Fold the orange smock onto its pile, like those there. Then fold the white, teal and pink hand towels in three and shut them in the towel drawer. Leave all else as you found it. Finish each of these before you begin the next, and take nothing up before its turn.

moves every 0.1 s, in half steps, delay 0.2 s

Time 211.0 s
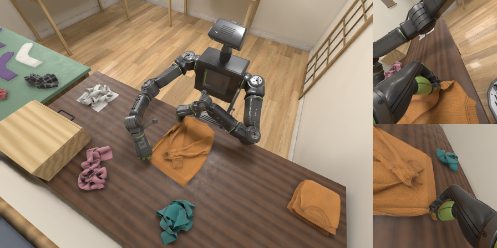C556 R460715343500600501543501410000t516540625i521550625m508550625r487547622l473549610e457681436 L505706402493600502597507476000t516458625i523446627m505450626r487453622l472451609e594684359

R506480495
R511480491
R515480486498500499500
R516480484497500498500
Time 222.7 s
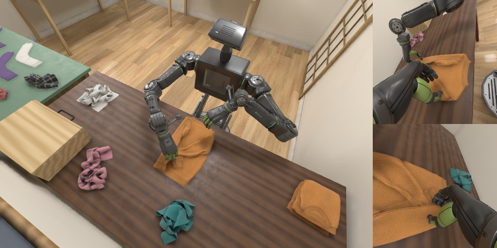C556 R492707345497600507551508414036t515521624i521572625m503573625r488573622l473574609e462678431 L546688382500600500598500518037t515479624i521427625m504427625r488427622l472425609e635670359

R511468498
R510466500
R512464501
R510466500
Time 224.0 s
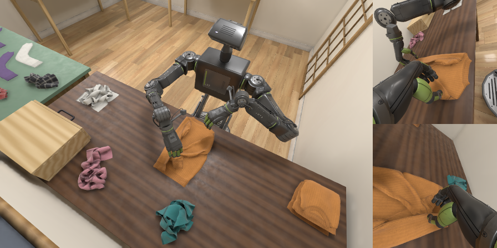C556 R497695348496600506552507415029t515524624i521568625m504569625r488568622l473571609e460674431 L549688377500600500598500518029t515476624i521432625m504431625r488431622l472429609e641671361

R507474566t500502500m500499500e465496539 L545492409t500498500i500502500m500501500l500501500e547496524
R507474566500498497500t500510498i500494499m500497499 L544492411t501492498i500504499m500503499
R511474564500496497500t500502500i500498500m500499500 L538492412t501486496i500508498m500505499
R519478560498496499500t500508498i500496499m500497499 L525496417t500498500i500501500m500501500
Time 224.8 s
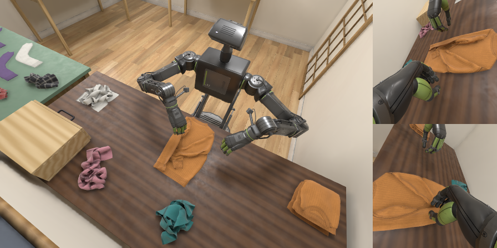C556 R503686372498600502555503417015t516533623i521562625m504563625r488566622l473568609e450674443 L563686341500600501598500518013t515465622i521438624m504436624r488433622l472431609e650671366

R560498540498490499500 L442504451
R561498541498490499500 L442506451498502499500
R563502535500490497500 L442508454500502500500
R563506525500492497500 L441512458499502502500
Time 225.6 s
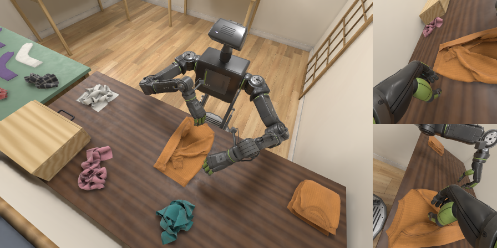C556 R531689385500600499566500425022t515528624i521566626m504565625r488566622l473568609e457677435 L538692319500600501599499514024t515472624i521434626m504434625r488433622l472431609e619672356

R573544464498492499500 L436538496500504500500
R569540466498492499500 L438532497500504500500
R541524480 L461518499
R513506495
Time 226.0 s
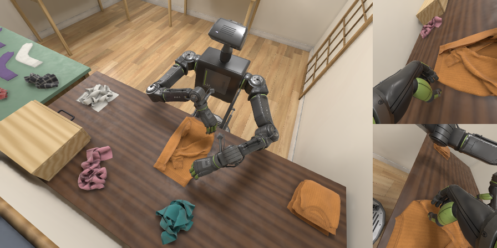C556 R545697378500600500570500429022t515528624i521566626m504565625r488566622l473568609e466680427 L526699317500600501599500512024t515472624i521434626m504434625r488433622l472431609e610673356

L500496503497500500500
hold
hold
hold
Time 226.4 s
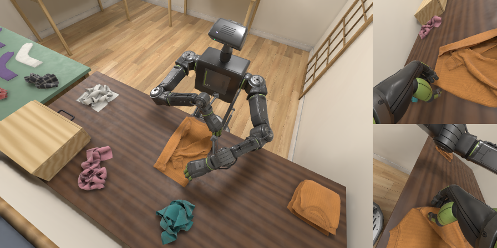C556 R551701375500600500572500430022t515528624i521566626m504565625r488566622l473568609e471681424 L521702316500600500599500510024t515472624i521434626m504434625r488433622l472431609e605674356

hold
R498498503
L499498504
hold
R499498502
hold
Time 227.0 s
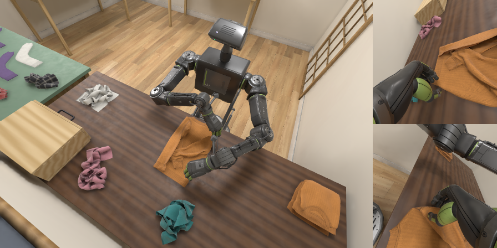C556 R550701375500600499572500430022t515528624i521566626m504565625r488566622l473568609e470681424 L521702317500600500599500510024t515472624i521434626m504434625r488433622l472431609e605674356

R500506497 L498506503
R500520493 L495522507
R503530490 L493534510
R504532488501500498500 L493536510
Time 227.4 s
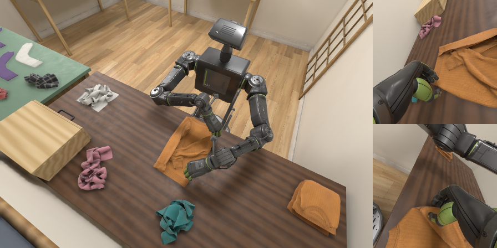C556 R550702374500600499572500430022t515528624i521566626m504565625r488566622l473568609e470682424 L521703317500600500599500510024t515472624i521434626m504434625r488433622l472431609e605674356

R501530491 L495530507
R501528496 L498526506
R500526500 L498522506500502503500
R499524502 L499522504
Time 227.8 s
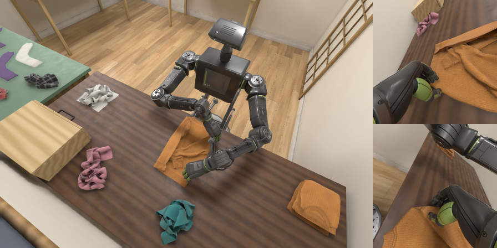C556 R551710371501600500572500430022t515528624i521566626m504565625r488566622l473568609e472686425 L519712318500600500599500510024t515472624i521434626m504434625r488433622l472431609e606679357

R499518502 L499514502500500500500
hold
hold
L500498503
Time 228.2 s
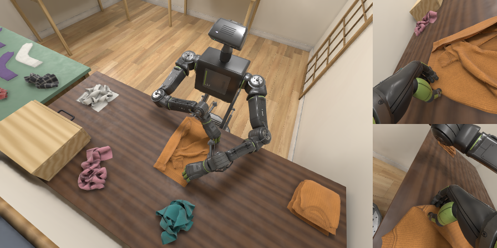C556 R551714371500600500572500430022t515528624i521566626m504565625r488566622l473568609e472689426 L519715318500600500600500510024t515472624i521434626m504434625r488433622l472431609e606681357

hold
R500500503
R500502503 L499502502
R500504503 L499504502
R499506502 L500504503
R499506502 L500504503
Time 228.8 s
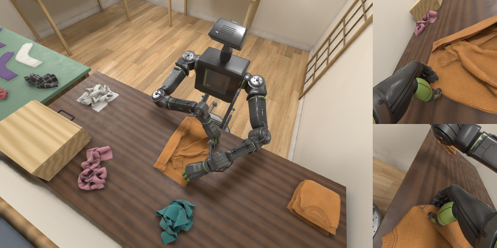C556 R551714371500600500572500430022t515528624i521566626m504565625r488566622l473568609e472689426 L519716318500600500600500510024t515472624i521434626m504434625r488433622l472431609e606682357

R499504502 L499504502
R500506503t499500501 L499506502
hold
L500506503
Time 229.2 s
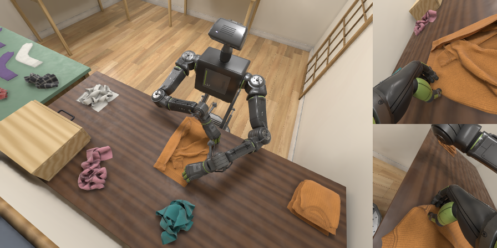C556 R551715371500600500572500430022t515528624i521566626m504565625r488566622l473568609e472690426 L519717318499600500600501510023t515472624i521434625m504434625r488433622l472431609e606682357

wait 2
R499504502
L500508503
Rt501499500
hold
Rt501499499
Li501498500
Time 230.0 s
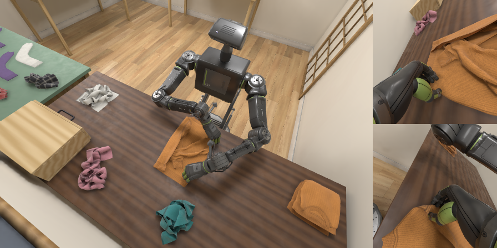C556 R551715371500600500572500430022t515528624i521566626m504565625r488566622l473568609e472690426 L519717318499600500599501510023t515472624i521435625m504434625r488433622l472431609e606682357

R498504503t500505500i500494500m500496501r500494500l500495500 L500506503t500495500i500504500m500504500r500505500l500505500
R497504505t500504501 L499506502
R497504505i500494499m500495500r500494500l500495500 L496506502m500504500r500505500l500505500
R497506505t500505500i500493500m500494500r500494500l500495500 L496506502t500496500i500505500m500504500r500505500l500506500
R497506505t500506500m500494500r500494500l500495500 L497506500t500496500i500505500m500504500r500505500l500505500
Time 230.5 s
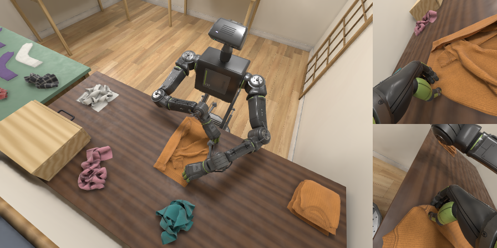C556 R551715372500600500572500430016t515530625i521561626m504562626r488561622l473564609e471690426 L519717318499600500600501510017t515469624i521437625m504438625r488438622l472435609e606682357

R495504504t500506500i500495500m500494500r500494500l500495500 L497508500t500496500m500504500r500505500l500506500
R495506504t500507499i500493499m500494499r500494499l500495500 L497508500t500496500i500505500m500504500r500505500l500506500
R497506505t500508499i500493499m500493499r500494499l500495500 L497506500t500496500i500505500m500504500r500505500l500506500
Rt500503499i500494499m500493499r500494500l500494500 L497508500t500495500i500505500m500504500r500505500l501506500
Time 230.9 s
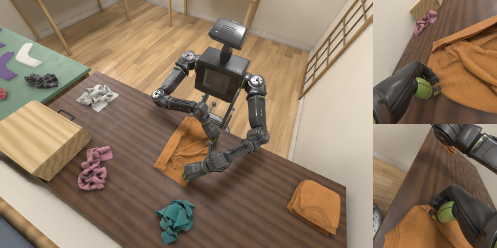C556 R550715372500600500572500430007t515534625i521555626m504556626r488554622l472558609e471690427 L517717318499600500600501510008t515465624i521442625m504442625r488443622l472442609e604682357

R498504503i500494498m500493499r500495500l500494500 Lt500495500i500505500m500504500r500505500l501506500
Rt500504499i500496499m500495499l500495500 Lt500494500i500505500m500504501r500505500
Rt502520493i499491496m501496497 L503506502t500493499i500506499m500504500r500505500
Rt504535484i497483492m501492494 Lt500492499i500501499m500505500
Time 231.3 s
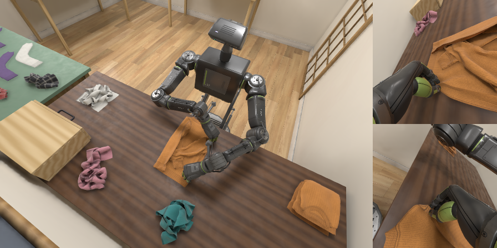C556 R550715372500600500572500430001t515535625i522551626m504551626r487548622l472551610e470690427 L517717318499600500600501510001t515462625i521446626m504446625r488449622l473449610e603682358

Rt506545474i497476487m501489492 Lt500495498i500503499m500502499
Lt501479492i499512495m501505497
R500504503t507539477i495476488m502489494 Lt504464482i498521491m501509494
L502508501t506454473i497527487m501512493
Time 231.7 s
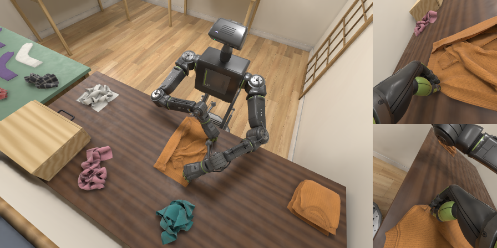C556 R549715372500600500572500430000t513543623i523551626m502551625r487547622l472549609e470690427 L517717318499600500600501510000t515462626i521447626m504448626r488453622l473451609e603682357

Ri497475487
Rm500487493
hold
R500498503 L502502501i497527486m503512494
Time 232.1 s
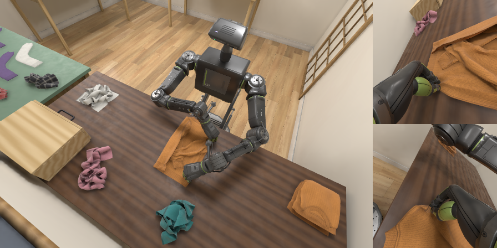C556 R549715372500600500572499430000t515544623i522551626m507553626r487547622l472549609e470690428 L517717318499600500600501510000t515461625i522448626m502449625r488453622l473451609e603682357

R499492504502500501500i496476487 L500496503t506454473
R499484504 L500488503
R499480504 L499482502498500499500
R499480504 L498478503
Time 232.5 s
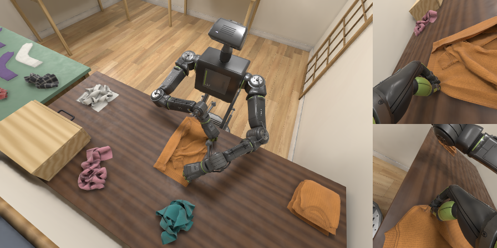C556 R549715372500600500572500430000t515544623i522551626m508553626r487547622l472549609e470690427 L517716318500600501600500510000t516461625i521448626m505449625r488453622l473451609e603682357

R497480505 L497478505
R493480507498500499500 L494480505
R487480511497500498500 L488482506
R485482511495500497500 L486482510
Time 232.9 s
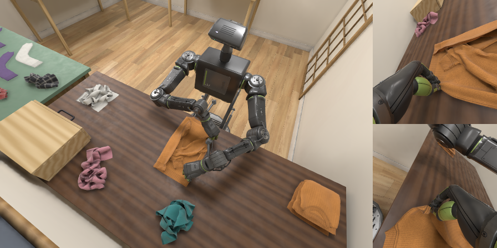C556 R549711373500600500572500430000t515544623i523552626m508553626r487547622l472549609e470687427 L517713318500600500600500510000t516461625i521448626m506449625r488453622l473451609e603680357

R483484513495500497500 L485482511
R482486514496500495500 L485484511
R481486513496500495500 L483484510
R486488510 L487488508
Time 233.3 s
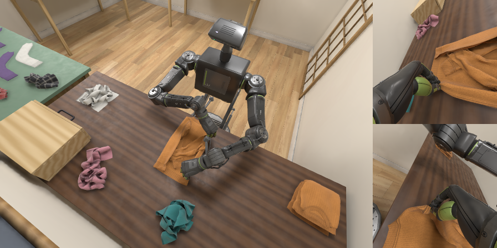C556 R545707375503600497571496430000t515544623i523551626m508553626r487547622l472549609e466687430 L513709320500600500600500510000t516461625i521448626m506449625r488453622l473451609e600678357

R495492507498500499500
hold
hold
hold
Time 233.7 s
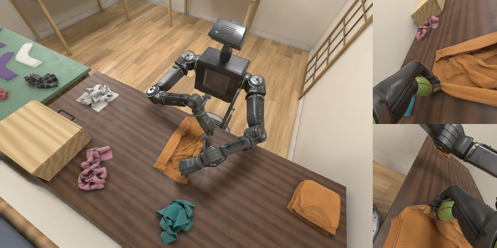C556 R543705376505600495571494430000t515544623i523551626m508553626r487547622l472549609e464687432 L511708321500600500600500510000t516461625i521448626m506449625r488453622l473451609e599677357

L499496502
hold
hold
L500498503
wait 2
R493500507497500498500 L493498507
R483500513495500494500 L486498510
R478500516493500493500 L481498513
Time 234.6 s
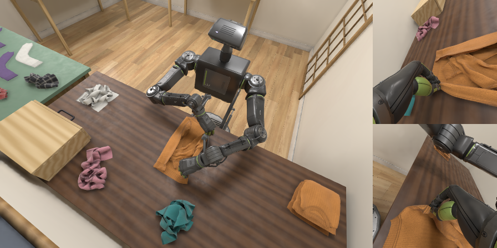C556 R543706376504600495571494430000t515544623i523551626m508553626r487547622l472549609e464687432 L511708321500600500600500510000t516461625i521448626m506449625r488453622l473451609e599677357

R478500516493500493500 L481498513
R480500515493500493500 L482500512
R481502513493500493500 L484502508
R482506512495500494500 L486504510
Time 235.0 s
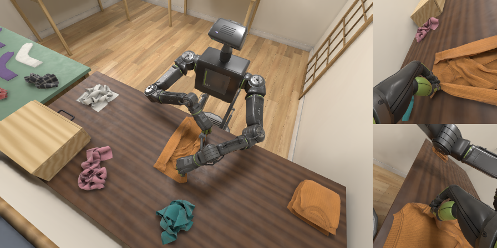C556 R540706379509599491571487431000t515544623i523551626m508553626r487547622l472549609e459690438 L508708323500600500600500510000t516461625i521448626m506449625r488453622l473451609e596677358

R485510511496500495500 L487508511
R486512510495500497500 L490510510
R487512508495500497500 L491512509
R489512509496500495500 L490512507
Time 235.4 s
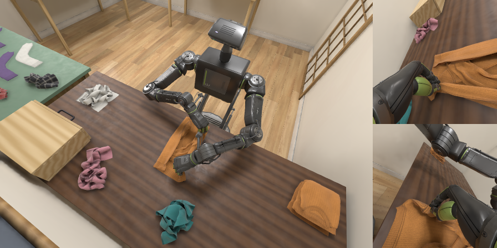C556 R536708381514598487570481431000t515544623i523551626m508553626r487547622l472549609e455694445 L505709325500600500600500510000t516461625i521448626m506449625r488453622l473451609e594678358

R490510507496500495500 L490510507
R494508505497500498500 L494504505
L500500503
hold
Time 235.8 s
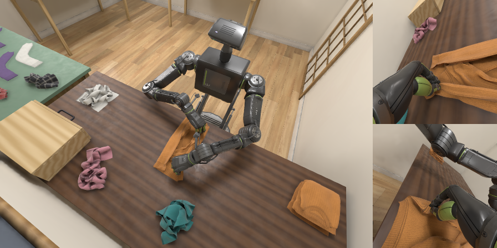C556 R533710382517597484569476432000t515544623i523551626m508553626r487547622l472549609e453697451 L502712326500600500600500510000t516461625i521448626m506449625r488453622l473451609e592679359

R502498501
hold
hold
hold
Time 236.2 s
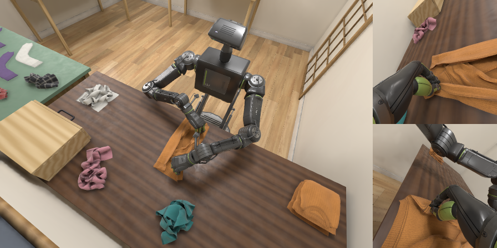C556 R533711382517597483569476432000t515544623i523551626m508553626r487547622l472549609e453697451 L502712326500600500600500510000t516461625i521448626m506449625r488453622l473451609e592679359

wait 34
R500496500505500503500 L499498502501498498500t505455473
R500496500509500509500t504526485i497484492m497491495r499506501l499505501 Lt504466482i498518492m499506496r499494501l498495501
R500496500510498510500t501501498i499506500m497506499r499517501l498513501 L499496502500500500500t500493495i500499498m498491499r499486501l498487501
R502496501509498509500t500480501i499518500m497517500r499522501l500524500 L502496501t499515499i499483499m498481500r499477501l499479501
R502496501504500505500t501476502i500519500m498517500r500521500l501518500 Lt498520500i498480499m499484500r500483500l501479499
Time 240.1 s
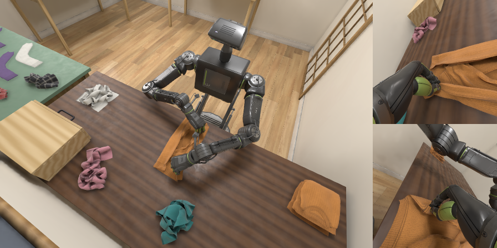C556 R532711382513598487570481431000t514544623i521552626m507553625r487549622l472551610e454695448 L502712326501600500599499511000t516461625i523447626m505448625r487451622l472448610e592679359

R500498503t501474502i499518499m498517500r501511499l501510499 Lt499523500i498480499m500485500r501491499l501487499
Rt500489501i500508499m499507500r501506499l501506499 Lt500511500i500491500m500493500r501494499l501494499
Rt500497500i500502499 Lt500502500i500498500m500497500
Rt500502500i500499500m500499500 Li501502500
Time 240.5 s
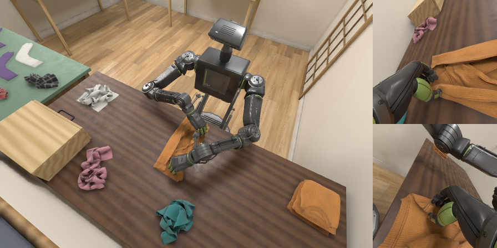C556 R532710382510599490571486431032t515523624i521571626m504570625r487571622l472571610e454693446 L502712326501600500599499510032t515477625i521429625m504431625r487432622l472427610e592679359

Li500502500r500498500
hold
hold
hold
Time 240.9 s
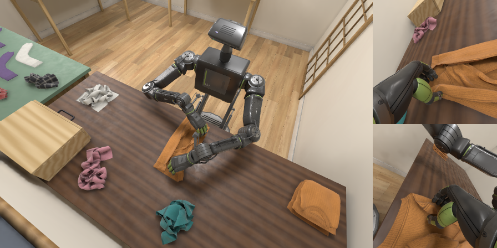C556 R532710382510599490571486431037t515521624i521573625m504573625r487573622l472575609e454693447 L502712326501600500599499510037t515479624i521427625m504427625r488428622l472426610e592679359

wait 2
R496496502503500502500 L500488503
R491496506504500505500 L498480503
R490496507505500506500 L498474503
R490496507505500506500 L499476504499500502500
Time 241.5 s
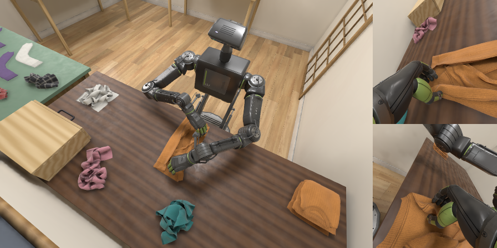C556 R531710382509599491571487431036t515521624i521573625m504573625r487573622l472575609e454693446 L502711326501600500599499510037t515479625i521428625m504428625r488427622l472426610e592679359

R491496506505500506500 L499476504
R490496507505500506500 L500478503
R490494507505500503500 L502478504
R490492507505500503500 L509480504
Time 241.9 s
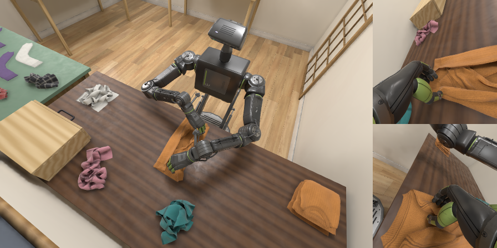C556 R529710384504600496572494430036t515521624i521573625m504573625r487573622l472575609e453690446 L501706327500600500599500510037t515479625i521428625m504428625r488427622l472426610e591676359

R493486507502502504500 L523486506501502498500
R494480505 L537490510500504497500
R494478505500504500500 L546494511501504496500e540500492
R494476505 L551496512501502496500e543500491
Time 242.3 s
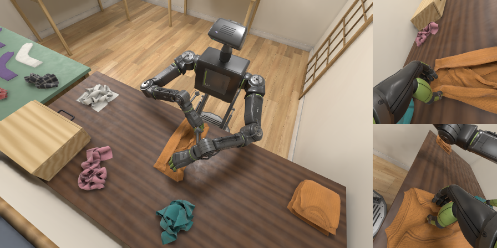C556 R527708385502600498571497430036t515521624i521573625m504573625r487573622l472575609e452688446 L504703328501600500600499509037t515479625i521428625m504428625r488427622l472426610e593675358

R495476507500504500500 L552498513501504496500e545500493
R495474504 L552498513501504496500e543500494
R495476504500504500500 L551496512501504496500e541504497
R494476505 L548496512499504494500
